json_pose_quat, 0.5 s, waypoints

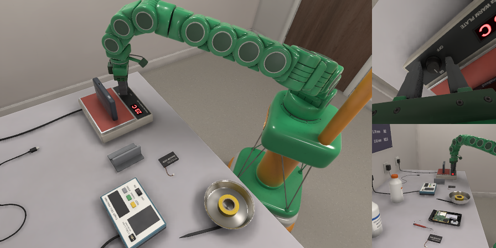R 757 299 67, 0 0 -100, -49 87 0, 41. Camera 279 916 707, 20 -64 -74, -92 -39 8
{"arm": {"position": [0.757, 0.299, 0.067], "rotation": [0.000, -0.255, 0.967, 0.000], "gripper": 0.041}}

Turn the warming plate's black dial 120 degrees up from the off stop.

{"arm": {"position": [0.752, 0.291, 0.127], "rotation": [0.000, -0.254, 0.967, 0.001]}}
